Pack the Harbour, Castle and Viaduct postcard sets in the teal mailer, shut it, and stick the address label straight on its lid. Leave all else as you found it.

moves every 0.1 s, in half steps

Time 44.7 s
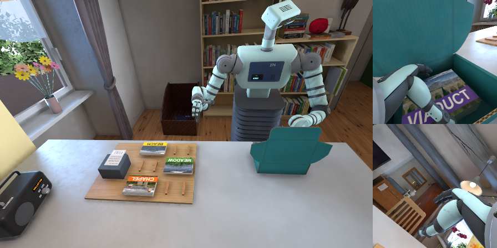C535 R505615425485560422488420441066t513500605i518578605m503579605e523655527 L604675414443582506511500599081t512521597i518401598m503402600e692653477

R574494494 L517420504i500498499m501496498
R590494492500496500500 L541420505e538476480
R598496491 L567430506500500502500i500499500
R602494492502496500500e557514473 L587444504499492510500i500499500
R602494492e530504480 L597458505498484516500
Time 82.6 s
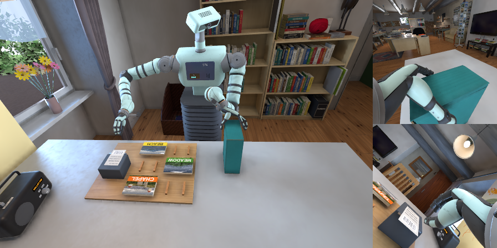C535 R397645446491572431491430429023t512522605i518557605m504557606e387604560 L549633423492577436401500513081t513518599i517406602m504402600e564649498

Lt500491505i500513504m500508505
Lt500488505i500515503m500512504
Lt500487504m500513503
Lt500501500i500498500m500511501
Lm500506500
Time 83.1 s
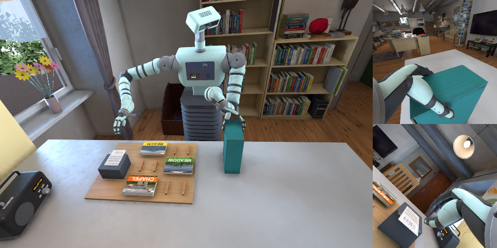C535 R397645446491572431491430429023t512522605i518557605m504557606e387604560 L549633424492577436401500513080t513510603i517417605m504417605e564649498

Lt500502499i501500500m499500500
Lt500494502i500507501m500499500
Lt500487503i500509501m500502500
Lt500484503i499509501m500504500
hold
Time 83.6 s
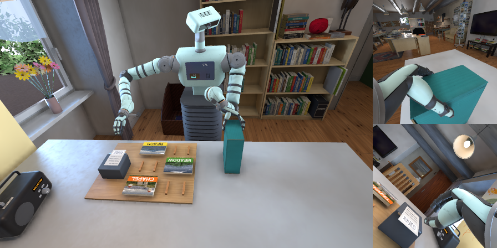C535 R397645446491572431491430429023t512522605i518557605m504557606e387604560 L549633424492577436401500513076t513508604i518419606m503419605e564649498

Lt500486503i500513500m500508500
hold
hold
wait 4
L510496501498500504500
L518494498499500508500
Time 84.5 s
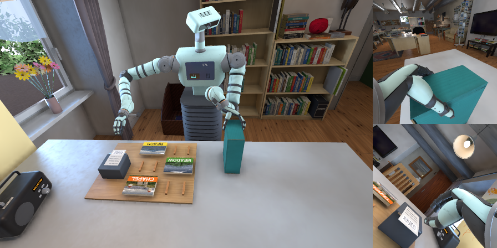C535 R397645446491572431491430429023t512522605i518557605m504557606e387604560 L550633423490576436401498512076t513508604i518420605m503420605e564649498

L528494497502500514500
L540494497502500518500
L550496496503500524500
L556496496503500528500
L558500495503500528500
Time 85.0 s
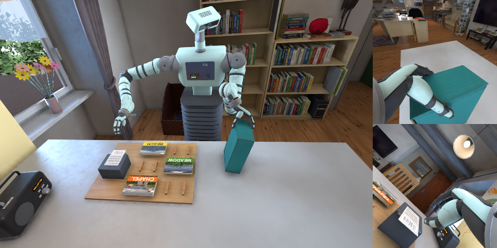C535 R397645446491572431491430429023t512522605i518557605m504557606e387604560 L561633422474574439404476512076t512508604i518420605m503420605e566650499

L560502493503500528500
L558504495503500528500
L558508495503500528500e518500498
L556512496503498528500
L556514496503498528500
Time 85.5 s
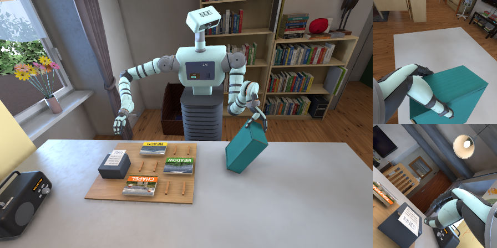C535 R397645446491572431491430429023t512522605i518557605m504557606e387604561 L576636420454567441414451511076t512508604i518420605m503420605e569650499

L556518496503500528500
L554520496503500528500
L552522496503500528500t502485503i499511501m500507500e524500495
L550526496503500528500
L548530499503498528500
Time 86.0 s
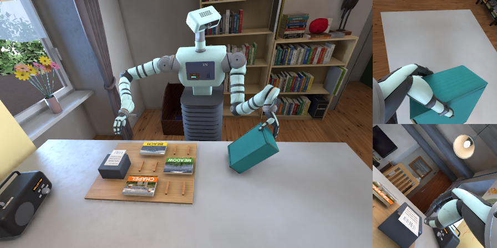C535 R397645446491572431491430429023t512522605i518557605m504557606e387604561 L589643418438554443430429509076t512508604i518420605m503419605e573650497

L546532497503498528500
L544534497503500528500
L542536497503500528500
L540538497503500528500e545504505
L538540498503500528500e558508514
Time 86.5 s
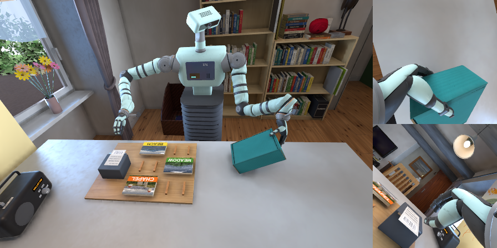C535 R397645446491572431491430429023t512522605i518557605m504557606e387604561 L600653417425537445452412507076t513507604i518420605m503419605e582650497

L534542498503498528500e554504514
L532544498503498528500e541500509
L528544501503500528500e528496501
L524542499503500526500
L520536498502500522500
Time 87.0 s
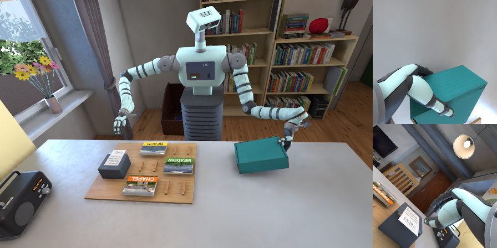C535 R397645446491572431491430429023t512522605i518557605m504557606e387604561 L608665416418518446477403504075t513507604i518419605m503419605e592650499

L514530500502500516500
L508518503501498512500
L506510503503498508500
Lt500487503i499513501m501507500
L500498502500500500500
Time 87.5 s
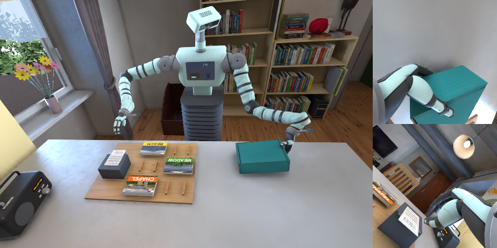C535 R397645446491572431491430429023t512522605i518557605m504557606e387604561 L610670415417511446485401502077t513508604i518419605m504419605e595649498

L500496502
hold
Lt500489503i499509501m500505500
L498494500500500498500t500496501i500503500m500502500
L496492498499502494500t500501500i500499500m500499500
L492490499499502490500i500499500m500499500
L490490499499500488500t500502499i500499500m500498500
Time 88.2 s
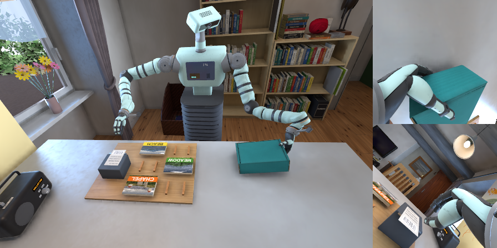C535 R397644446491572431491430429023t512522605i518557605m504557606e387604561 L609669415417515446481402503081t513511603i517417605m503417605e595649498

L492490499499500488500t500502499i500499500m500498500
L494494501499502488500t500507497i500498501m500493500
L496496500498500486500t500510495i500486495m500487496
L498498502496500484500t499513493i500481490m500484493
L498502502496500482500t498508494i500482488
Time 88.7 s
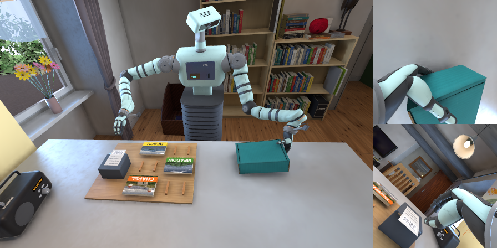C535 R397645446491572431491430429023t512522605i518557605m504557606e387604561 L607669415419524446468405505081t513521598i518403600m503404602e593650500

L498502502498500482500t498502498i500486489m500494496
L498502502498500484500t500498500i500492492
L500500502498500486500i500500499
L502500504498500486500t501499500i500506503
L504500504498500486500i500508505m501501500
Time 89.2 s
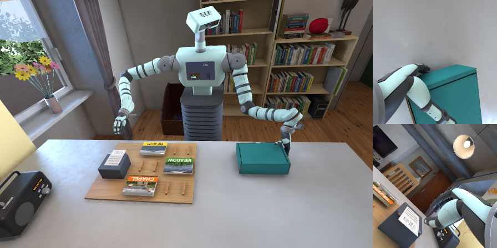C535 R397645446491572431491430429023t512522605i518557605m504557606e387604561 L607670415423534446456411506081t512523596i518392593m503397598e591652502

L504498504499500488500
L504498504499500488500
L504498504497500490500m501502500
L504500504499500490500
L504500504499500490500
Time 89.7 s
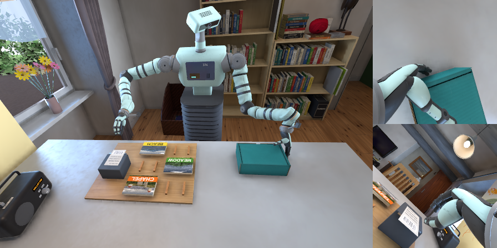C535 R397645446491572431491430429023t512522605i518557605m504557606e387604561 L608671415427542445446416508081t513522596i518399597m504398598e591653504

L506500503499500490500m499500500
L510500503499500492500
L513498505499500492500
L519496504499500490500
L523494505497500488500
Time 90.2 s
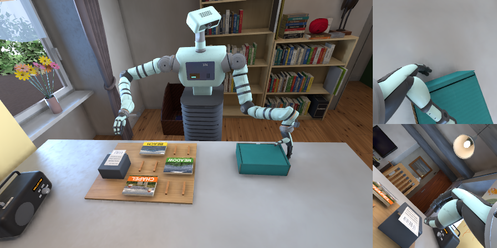C535 R397645446491572431491430429023t512522605i518557605m504557606e387604561 L612672416432548445438422509081t512522596i518399597m503399598e592654505

L523494505497500490500
L519496504499500494500
hold
hold
hold
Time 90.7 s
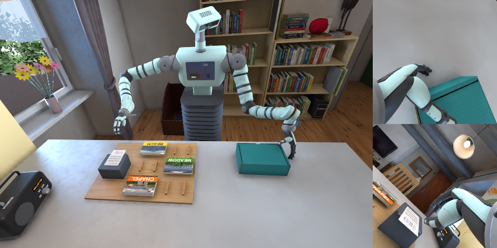C535 R397645446491572431491430429023t512522605i518557605m504557606e387604561 L615672416434551444434426509081t512522596i518399597m503399598e594654506

L504484502t500496503i500507504m500504504
L508468501t500489507i500512508m500510507
L512444501i500512507m500512507
L516422500t500491504i500512505m500513504
L514406502496502498500t500491503i500512503m500512502
